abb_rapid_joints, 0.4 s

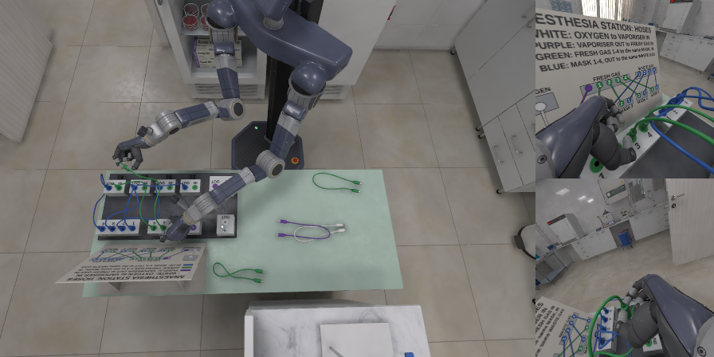R joints -46 59 43 76 -57 -57 84, 713 -77 1021, 76 34 -55, 41 -91 0, 2, tips 19 33 107, 19 56 109, 6 45 62, -10 43 56, -22 42 51. L joints 10 53 -26 46 32 -41 42, 765 119 836, 28 -62 -73, -91 -41 -1, 14, tips 18 -26 107, 18 -67 108, 7 -43 74, -10 -40 65, -22 -40 58. Torso joints 511. Base. Camera 676 531 1963, -29 -21 -93, -68 73 4
T_ROB_R: MoveAbsJ [-45.9,58.8,42.6,76.3,-57.4,-56.7,84.0], vmax, fine, tool0;
T_ROB_R: g_MoveTo 2.5;
T_ROB_R: Set_thumb [18.6,33.4,106.7];
T_ROB_R: Set_index [18.5,56.4,108.6];
T_ROB_R: Set_middle [6.4,45.4,62.3];
T_ROB_R: Set_ring [-10.0,43.3,56.0];
T_ROB_R: Set_little [-22.0,42.1,51.0];
T_ROB_L: MoveAbsJ [10.3,52.5,-26.0,45.7,32.3,-41.2,42.2], vmax, fine, tool0;
T_ROB_L: g_MoveTo 13.6;
T_ROB_L: Set_thumb [17.5,-26.4,106.8];
T_ROB_L: Set_index [17.5,-67.0,107.8];
T_ROB_L: Set_middle [6.5,-43.2,73.7];
T_ROB_L: Set_ring [-10.2,-40.4,64.5];
T_ROB_L: Set_little [-21.9,-39.5,57.8];
Set_torso [510.9];
Set_base [0.0,0.0,0.0];

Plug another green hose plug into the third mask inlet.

T_ROB_R: MoveAbsJ [-46.0,57.3,42.7,75.5,-58.6,-55.7,86.7], vmax, fine, tool0;
T_ROB_R: g_MoveTo 0.0;
T_ROB_R: Set_thumb [19.9,49.7,99.3];
T_ROB_R: Set_index [22.7,37.8,94.3];
T_ROB_R: Set_middle [6.4,45.4,62.2];
T_ROB_R: Set_ring [-10.1,43.5,55.9];
T_ROB_R: Set_little [-21.6,42.1,50.9];
T_ROB_L: MoveAbsJ [17.6,51.1,-27.0,62.6,34.4,-55.0,43.7], vmax, fine, tool0;
T_ROB_L: g_MoveTo 14.2;
T_ROB_L: Set_thumb [17.4,-26.3,106.8];
T_ROB_L: Set_middle [6.6,-43.1,73.8];
T_ROB_L: Set_ring [-10.2,-40.5,66.0];
T_ROB_L: Set_little [-21.5,-38.6,59.7];
Set_torso [512.4];
